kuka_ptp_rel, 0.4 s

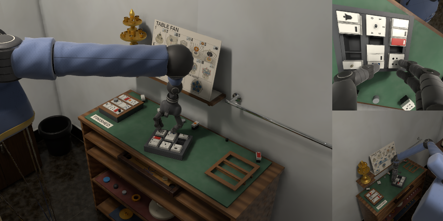R joints 85 43 -118 87 -54 5 25, 769 -317 79, -5 15 -99, -33 93 16, 45, tips 0 -32 174, 15 36 178, -15 35 178. Torso joints 915. Base. Camera -388 -1335 1238, 62 55 -56, 66 -75 -1

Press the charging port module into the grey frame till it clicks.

PTP_REL {A1 0.42, A2 0.23, A3 0.24, A4 0.24, A5 -0.57, A6 0.23, A7 0.00}
GRIP(54.2)
SET_thumb({thumb_x 0.0, thumb_y -3.8, thumb_z 2.2})
